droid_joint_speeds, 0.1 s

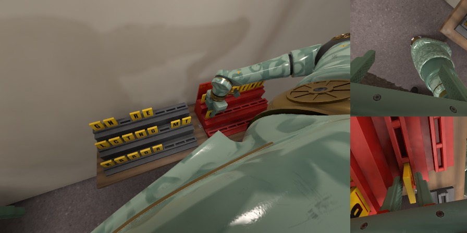R joints 53 86 -87 116 -129 68 -54, 287 -434 909, -1 1 -100, -94 33 1, 23. L joints 114 79 -119 135 115 -97 84, 312 328 1069, 0 0 -100, 0 -100 0, 110. Torso joints 430. Base. Head -38 56. Camera 94 -44 1455, 44 -34 -83, -61 -79 0

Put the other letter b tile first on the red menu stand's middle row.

[0.00, 0.00, 0.00, 0.00, 0.00, 0.00, 0.00, 0.73, 0.00, 0.00, 0.00, 0.00, 0.00, 0.00, 0.00, 0.00, 0.000, 0.000, 0.000, 0.00, 0.00, 0.00]
